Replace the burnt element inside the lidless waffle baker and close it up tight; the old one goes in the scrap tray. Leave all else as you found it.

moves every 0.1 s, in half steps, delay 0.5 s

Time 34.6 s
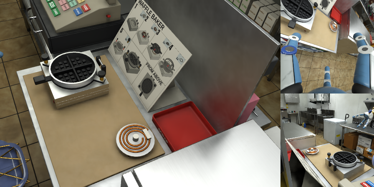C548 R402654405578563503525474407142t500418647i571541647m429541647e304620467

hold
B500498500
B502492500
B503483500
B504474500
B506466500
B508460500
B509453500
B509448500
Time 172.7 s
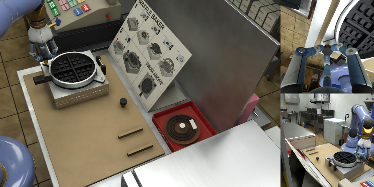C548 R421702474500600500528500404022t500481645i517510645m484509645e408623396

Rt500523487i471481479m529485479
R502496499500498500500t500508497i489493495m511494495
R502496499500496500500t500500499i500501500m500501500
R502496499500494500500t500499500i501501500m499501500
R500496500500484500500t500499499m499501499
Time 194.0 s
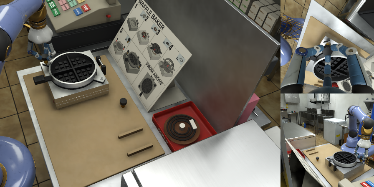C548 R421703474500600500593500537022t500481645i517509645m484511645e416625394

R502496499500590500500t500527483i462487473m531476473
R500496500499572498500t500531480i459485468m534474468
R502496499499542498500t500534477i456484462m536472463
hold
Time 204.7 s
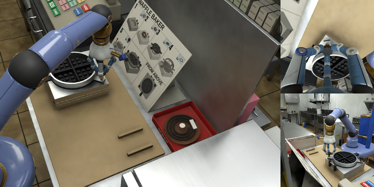C548 R480701454500600500415500447024t500481645i517510645m482510645e441634383

R500504500500536500500
R499504498500568500500
R499504498500598500500
R499504498500612500500
R499504498498614501500
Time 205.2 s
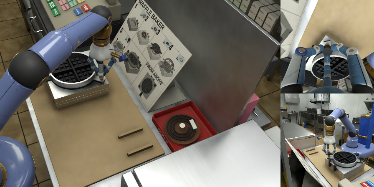C548 R480702454500600500415500447023t500481645i517510645m483510645e442634383

R499504498498616501500
R499504498499616498500
R497504500499614498500
R497504500500614500500
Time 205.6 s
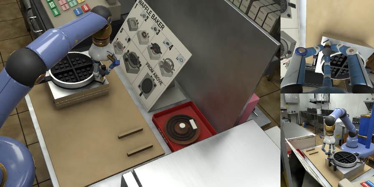C548 R480702454500600501400500492024t500480645i517509645m483510645e439633384

R497504500498616501500
R497504500498614501500
R497504500500614500500
R497504500500614500500
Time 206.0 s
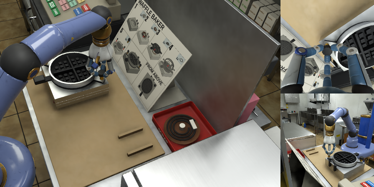C548 R480702454500600500428500570024t500481645i517509645m483510645e435631387

R497504500498614501500
R498504501498616501500
R498504501500616500500
R498504501499616498500
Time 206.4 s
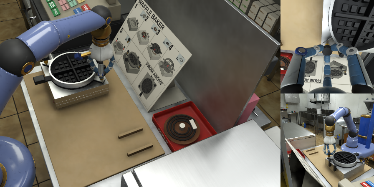C548 R480702454500600500505500600024t500481645i517509645m483510645e432630389

R498504501500616500500
R498504501500614500500
R500504500500614500500i480491490m521486487
R500504500500616500500
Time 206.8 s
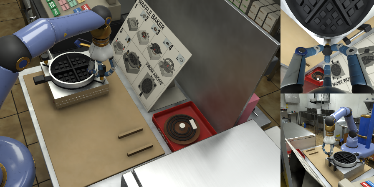C548 R480702454500600500579500562023t500481645i517510645m483510645e429630392

R500504500500616500500
R500504500500614500500
R500504500500614500500
R500504500500614500500
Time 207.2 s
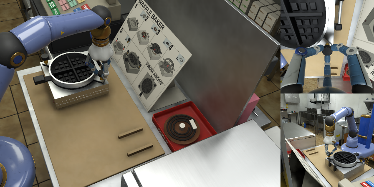C548 R480702455500600500598500481024t500481645i517510645m483511645e425630395

R500504500498616501500
R500504500498608501500
R500504500499568498500
R499504498499526498500
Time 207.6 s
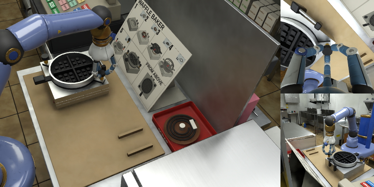C548 R480702455500600500550500414024t500481645i517510645m483510645e423630398

hold
R500504500
Rt500512495i484494493m517490491
R500502500500498500500t500504498i494498498m506496497
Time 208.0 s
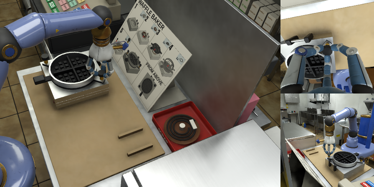C548 R480702455499600500470500405024t500481645i517510645m483510645e420631401

R500500500500496500500t500499500i501500500m499500500
R500500500500494500500t500499500i501500500
R498498501500484500500t500498500i502501500m499501500
R498498501501446502500t500498500i502501500m499501500
R500500500501406502500
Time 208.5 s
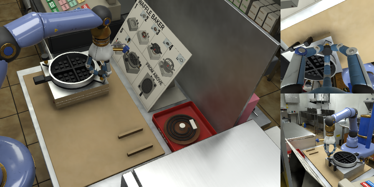C548 R480702455500600500460500408024t500480645i517510645m482510645e419631401

R502500499500388500500m499501500
R500500500500384500500
R499500498501384502500t500498500i502501500m498501500
R499500498501386502500t500497501i502502501m498502501
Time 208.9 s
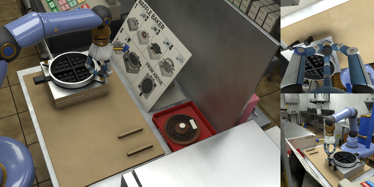C548 R480702455500600500466500406028t500478646i519511646m480510645e419631401

R500498500500384500500i502502501m498502501
R500498500500384500500t500498501i502502501m498501501
R500500500501384502500
R500500500501386502500
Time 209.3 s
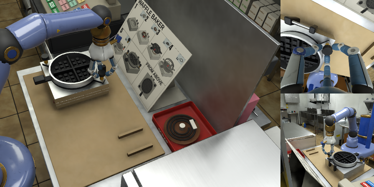C548 R480702455500600500542500409031t500477645i520511646m480511645e422630398

R500500500500384500500
R500500500500384500500
R500500500498384501500
R500500500498384501500
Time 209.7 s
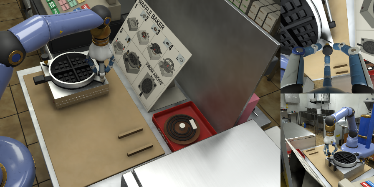C548 R480702455500600500596500474036t500474646i522513646m478513646e425630395

R500500500501386502500e522504482
R499500498501384502500
R500500497500384500500
R500500500500384500500
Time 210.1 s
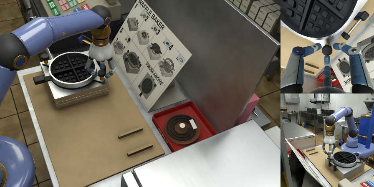C548 R480702455500600500583500556037t500473647i523514647m477513646e428630392

R500500500500384500500
R500500500500386500500
R500500500500384500500
R500500500500384500500
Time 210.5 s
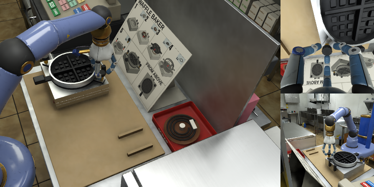C548 R480702454500600500510500600038t500473647i523514647m477513646e432630389

R500500500500384500500
R498500501498384501500
R500500500498384501500
R500500500501392502500
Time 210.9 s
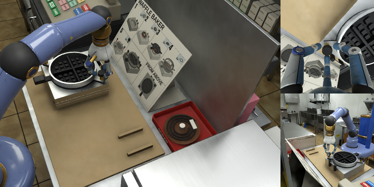C548 R480702454500600500430500572038t500473647i523514647m477513646e435631387

R499500498501434502500
R500498497500476500500
hold
R500500500
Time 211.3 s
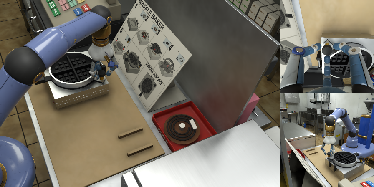C548 R480702454500600500400500492038t500473647i523514647m477513646e439633385

Rt500503500i498498500m502499500
Rt500505500i496497500m504498500
hold
R500498500500502500500t500505500i496498500m504498500
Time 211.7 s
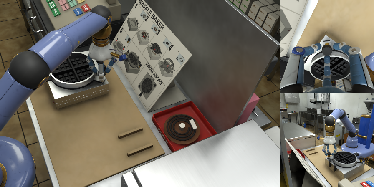C548 R480702454500600500417500444038t500473647i523514647m477513646e442634383

Rt500501500i496498500m504498500
R498498501500502500500i499500500m501500500
R498500501500504500500t500515493i482490490m518490490
R500500500500508500500t500529483i467481475m532481475
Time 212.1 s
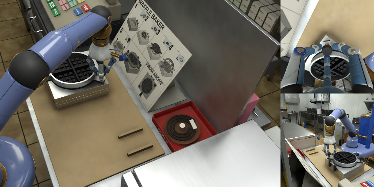C548 R480702454500600500417500444032t500477647i521512647m479512646e442634383

R500500500500518500500t500531481i464480471m534480472
R500498500502554499500t500530481i465479471m533479472
R500496500502594499500t500531480i463478468m535478470
R499496498500612500500t500533478i461477465m537477467
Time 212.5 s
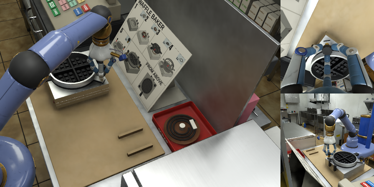C548 R480702454500600500416500445028t500478647i519511647m482511647e441634383

R499496498500614500500t500535476i460476462m538476464
R500496500500614500500
R499496498500616500500
R499496498499614498500
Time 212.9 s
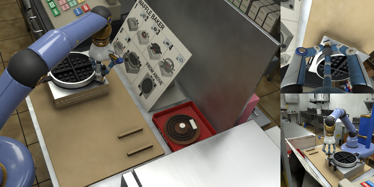C548 R480702455500600500404500472023t500481645i517510645m484510645e440634384

R497496500499614498500
R499496498500616500500
R499496498500614500500
R499496498500616500500
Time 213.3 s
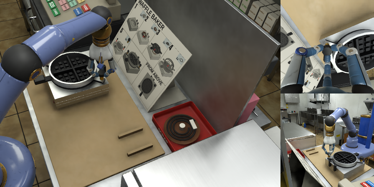C548 R480702455500600500416500555022t500481645i517510645m484510645e437632386

R497496500500616500500
R497496500500614500500
R497496500499614498500
R498496501499614498500
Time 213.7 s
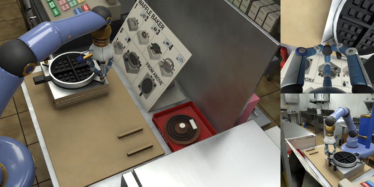C548 R480702455500600500487500599022t500481645i516510645m484510645e433631389

R498496501500614500500
R498496501500616500500
R498496501499616498500m538475464
R498496501499614498500
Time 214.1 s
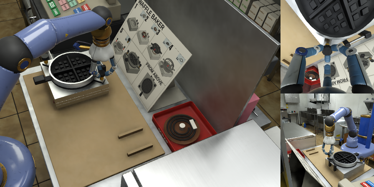C548 R480702454500600500567500574022t500481645i516510645m484510645e430630391

R498496501500614497500
R500496500500616497500
R500496500500614500500
R500496500500616500500
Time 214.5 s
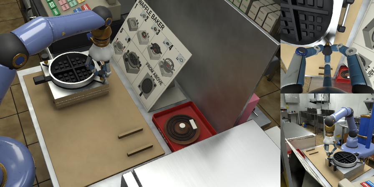C548 R480702454499600500600501497022t500481645i516510645m484510645e427630394

R500496500499616498500
R500496500499616498500
R500496500499606498500
R500496500500568500500
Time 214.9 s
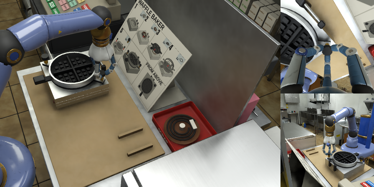C548 R480702454500600500563500422022t500481645i516510645m484510645e423630397

R500496500500524500500i461475462m537475464
hold
hold
R500496500500498500500t500519490i477485485m522485486
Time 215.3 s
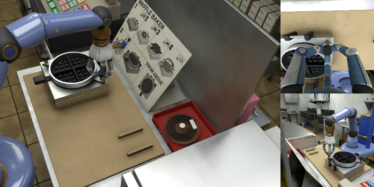C548 R480702454500600500482500402022t500481645i516510645m484510645e420631400

R500496500500496500500t500501500i499500500m501500500
R502494499500492500500t500499500i501500500m499500500
R502496499500484500500t500499500i501500500m499501500
R500498500500448500500t500499499i501500499m500501499
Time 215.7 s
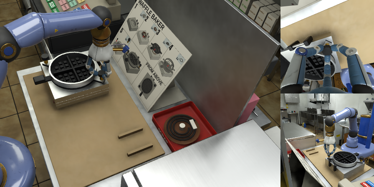C548 R480702454500600500463500407022t500481645i516510645m484510645e419631401

R500500500500408500500t500498499i502500499m499501499
R500500500500388500500t500497499i503501499m498501499
R500500500500384500500m499501499
R500500500501384502500t500499500m499501500
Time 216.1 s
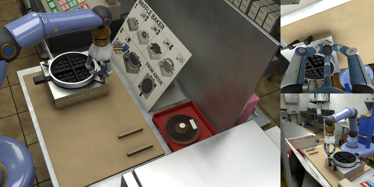C548 R480702454500600500467500406027t500479646i518512646m481511646e420631401

R499500498500384503500t500499501i502501501m498501501
R500498497500386500500t500498501
R500498500500384500500t500498501i502501501m498501501
R500500500501386502500m498501501
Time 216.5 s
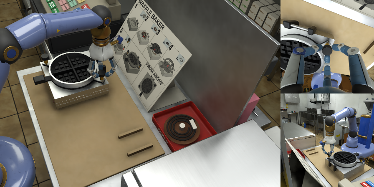C548 R480702455500600500534500406031t500476645i520512645m480512645e421630399

R500502500500386503500
R500500500500384500500
R500498500500384500500
R500498500500386500500
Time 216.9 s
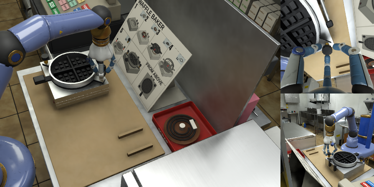C548 R480702454501600500594500465035t500474646i522513646m478513646e424630396

R500500500500386503500
R500500500500384503500
R500500500500384500500e520504483
R499500498500384500500
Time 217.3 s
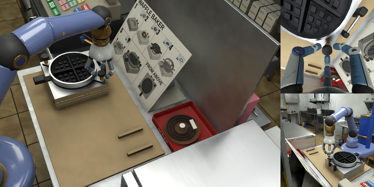C548 R480702455500600500587500549038t500473646i523514646m477514647e427630393

R499500498500386500500
R498500501501386502500
R498500501501384502500
R500500500500386500500
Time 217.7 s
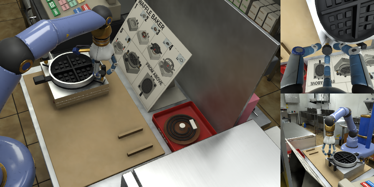C548 R480702455500600500519500598038t500473646i523514646m477514647e431630391

R500500500500386500500
R500500500500386500500
R500500500500384500500
R499500498500384500500
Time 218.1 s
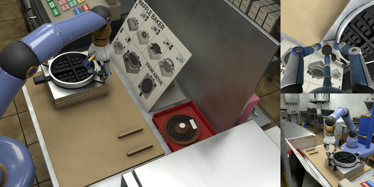C548 R480702454500600500437500578038t500473646i523514646m477514647e435631387

R500500500500392500500
R500500500501434502500
R500498500500476500500
hold
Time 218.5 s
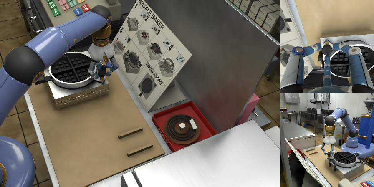C548 R480702455500600500400500503038t500473646i523514646m477514647e438633385

hold
Rt500502500i499499500m502498500
R500500500500502500500t500504500i497497500m504497500
hold
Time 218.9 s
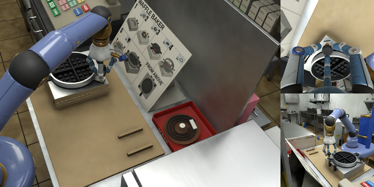C548 R480702454500600500417500444038t500473646i523514646m477514647e441634383

R500500500500502500500t500504500i496498500m505498500
Rt500504500i496498500m505498500
R500500500500504500500t500504500i496498500m504498500
R499500498500508500500t500501500i499500500m501499500
R499500498500518500500t500514493i482490490m518489489
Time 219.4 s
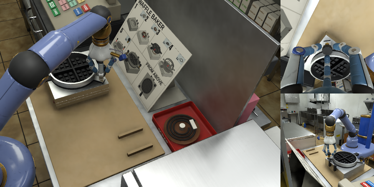C548 R480702455500600500417500444035t500475646i522513646m478512647e441634383

R500500500500556500500t500527484i467482475m533481474
R500500500500594500500t500532479i463479468m537479467
R499498498500612500500i463479468m537479467
R499498498500616500500t500533478i461478465m539478464
